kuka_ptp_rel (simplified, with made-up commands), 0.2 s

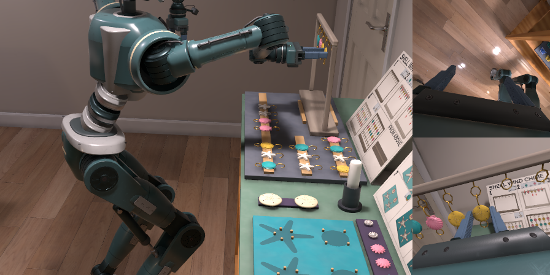R joints 112 26 -124 105 16 -96 -63, 617 -196 241, 89 -45 2, -45 -89 0, 38. L joints -4 108 5 111 106 -84 22, 362 431 130, 0 0 -100, 0 -100 0, 110. Torso joints 276. Base. Camera -469 -1621 722, 39 82 -41, 91 -42 2

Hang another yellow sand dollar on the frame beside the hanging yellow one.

R: PTP_REL {A1 -0.15, A2 -0.20, A3 0.37, A4 -0.24, A5 0.52, A6 -0.41, A7 0.06}
R: GRIP(52.6)
L: PTP_REL {A1 0.15, A2 -0.05, A3 -0.09, A4 0.05, A5 -0.03, A6 -0.05, A7 0.02}
